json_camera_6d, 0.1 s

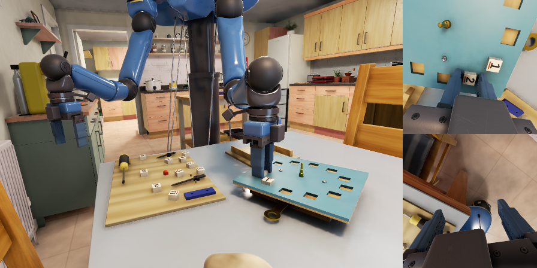R -412 23 676, 4 97 24, -91 -6 42, 94. L 147 86 520, 5 97 23, -69 20 -70, 31. Base. Camera 267, -5 -97 -24
{"right": {"position": [-0.412, 0.023, 0.676], "rotation": [-0.417, 0.234, -0.878, -0.908, -0.060, 0.415], "gripper": 0.094}, "left": {"position": [0.147, 0.086, 0.520], "rotation": [0.726, 0.125, -0.677, -0.686, 0.204, -0.698], "gripper": 0.031}, "base": [0.000, 0.000, 0.000]}

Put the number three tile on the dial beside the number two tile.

{"right": {"position": [-0.412, 0.023, 0.676], "rotation": [-0.417, 0.234, -0.878, -0.908, -0.060, 0.415], "gripper": 0.094}, "left": {"position": [0.146, 0.077, 0.518], "rotation": [0.720, 0.127, -0.683, -0.693, 0.203, -0.692], "gripper": 0.031}, "base": [0.000, 0.000, 0.000]}
